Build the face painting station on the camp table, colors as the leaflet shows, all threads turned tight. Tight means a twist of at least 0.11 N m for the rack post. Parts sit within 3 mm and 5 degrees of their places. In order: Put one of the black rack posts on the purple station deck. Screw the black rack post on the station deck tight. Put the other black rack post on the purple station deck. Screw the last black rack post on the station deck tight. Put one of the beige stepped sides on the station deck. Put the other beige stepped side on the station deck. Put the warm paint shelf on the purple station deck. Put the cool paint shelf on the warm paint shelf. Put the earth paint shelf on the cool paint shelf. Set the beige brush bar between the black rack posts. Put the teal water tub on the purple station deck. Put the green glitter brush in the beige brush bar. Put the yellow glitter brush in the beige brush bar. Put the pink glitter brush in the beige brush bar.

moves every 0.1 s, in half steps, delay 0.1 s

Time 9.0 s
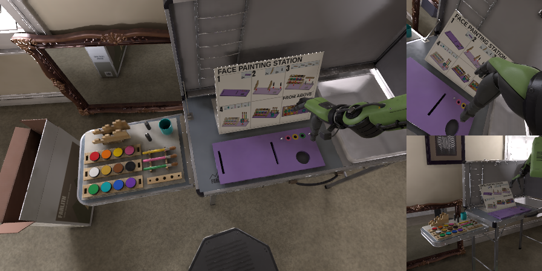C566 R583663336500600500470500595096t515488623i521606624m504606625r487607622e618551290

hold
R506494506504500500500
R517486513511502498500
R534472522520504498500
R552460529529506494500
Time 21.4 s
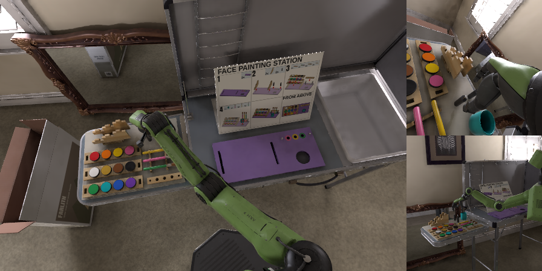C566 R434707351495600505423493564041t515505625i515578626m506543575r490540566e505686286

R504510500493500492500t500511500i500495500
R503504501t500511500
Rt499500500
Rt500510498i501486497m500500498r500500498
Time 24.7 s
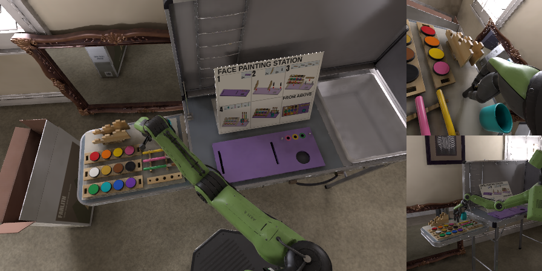C566 R435721351500600500423500564004t515535624i516564625m506543571r490541563e506686286

R500478500m500500497
R500470500m500500497r500501497
R500462500
R500458500m500500497r500501497
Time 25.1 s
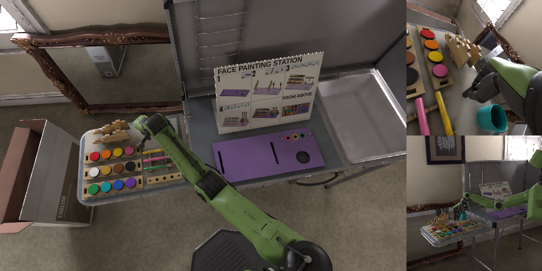C566 R435717351500600500423500564004t515535624i516563625m506544568r490541559e505685287

R500462500
R501476497m500500497r500501498
R501488497
R500496500
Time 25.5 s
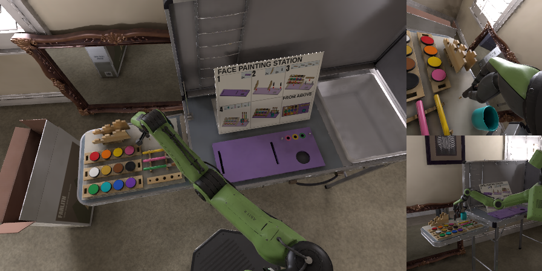C566 R435710351500600500423500564004t515535624i516563625m506544564r490542557e505682288

R498498501500502500500m500501499r500501499
R500500500
hold
R500500500500500500500
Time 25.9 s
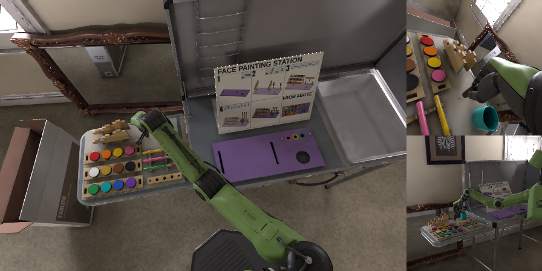C566 R435710351500600500424500565004t515535624i516563625m506545563r490543556e505682288

R503494505501502502500
R512482512502504503500
R527466521504510507500
R543444533509514511500
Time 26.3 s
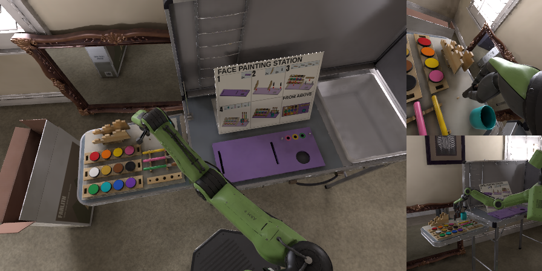C566 R436708352498600501425498566004t515535624i516563625m506545563r490543556e505682288

R555430537511518514500
R565422536511520514500
R570420531511520514500
R573420524514520515500
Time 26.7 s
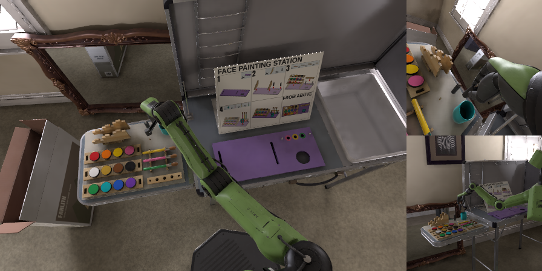C566 R448693360489599510435486575004t515535624i516563625m506545563r490543556e510686291

R575420516514520515500
R576422506514520515500
R571432502513518513500
R555450498511512510500
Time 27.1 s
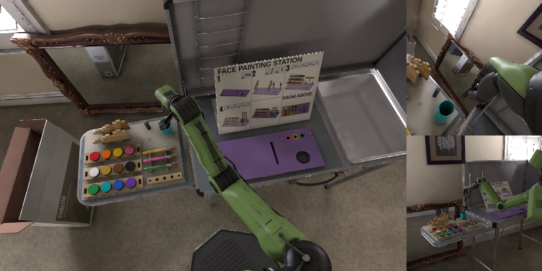C566 R463677363480596521449471581004t515535624i516563625m506545563r490543556e517690294

R535468496506508506500
hold
R504496500
hold
